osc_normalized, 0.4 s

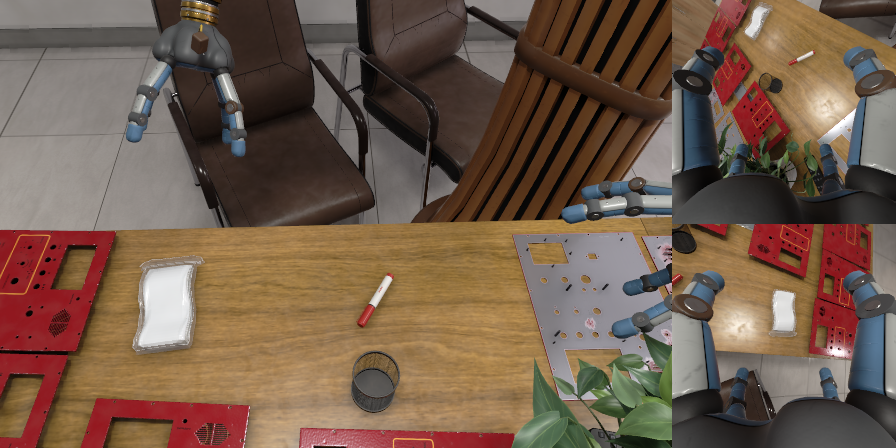R 720 -395 340, 59 31 -75, 28 -95 -17, 195, tips 0 -110 179, 109 0 179, 0 109 179, -109 0 179. L 470 237 355, 43 -59 -68, -81 -59 0, 195, tips 0 110 179, 110 0 179, 0 -110 179, -110 0 179. Camera 988 205 924, -43 -40 -81, -68 73 0

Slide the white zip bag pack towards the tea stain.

[0.515, 0.171, -0.017, 0.173, 0.159, -0.105, -1.00, 0.000, 0.000, 0.000, 0.000, 0.000, 0.000, 0.000, 0.000, 0.000, 0.000, 0.000, 0.000, -0.356, -0.015, 0.072, 0.043, 0.015, -0.145, -1.00, 0.000, 0.000, 0.000, 0.000, 0.000, 0.000, 0.000, 0.000, 0.000, 0.000, 0.000, 0.000]
